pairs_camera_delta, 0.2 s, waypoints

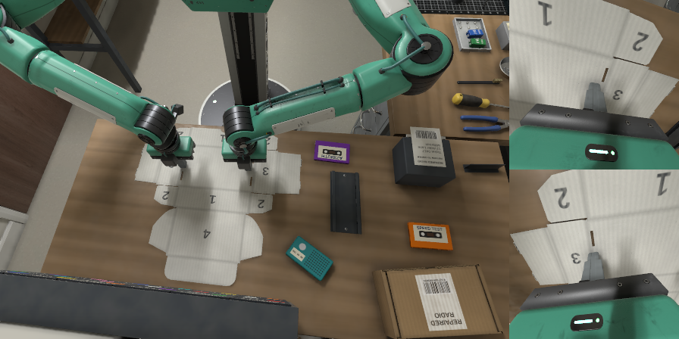R -211 -18 821, 6 40 92, 100 2 -7, 0. L -19 -10 806, 6 40 91, 100 1 -7, 0. Base. Camera 752, -5 -39 -92

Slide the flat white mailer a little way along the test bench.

R: position x=-4 y=+1 z=+1 rotation rx=+0.0 ry=-0.1 rz=-0.2 | L: position x=-2 y=-3 z=+3 rotation rx=+0.6 ry=-0.2 rz=-0.2 | base forward=+0 left=+0 turn_left=+0.0
